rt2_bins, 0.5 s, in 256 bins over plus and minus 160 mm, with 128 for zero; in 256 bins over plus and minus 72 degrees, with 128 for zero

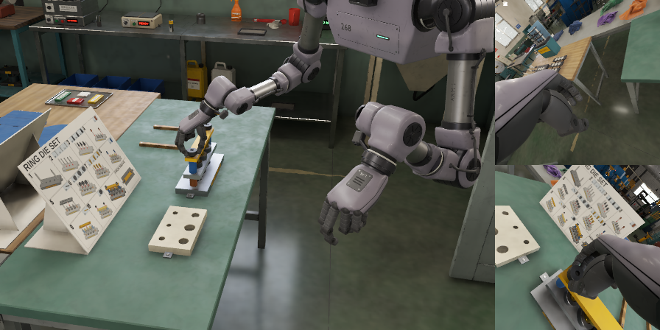R 356 -419 152, 0 0 -100, 92 -39 0, 25, tips 14 28 124, 22 68 125, 5 67 125, -12 42 57, -27 39 52. L 438 310 314, 0 0 -100, -100 0 0, 36, tips 15 -21 124, 23 -72 125, 5 -72 126, -11 -40 66, -27 -37 59. Base. Camera 1027 812 869, -51 -71 -48, -81 58 2

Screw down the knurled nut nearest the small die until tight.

0 129 127 128 129 128 23 228 128 127 128 128 128 128 128 129 128 128 128 128 128 129 127 128 128 128 128 128 128 159 128 128 128 128 128 128 128 128 128 128 128 128 128 128 128 128 128 128
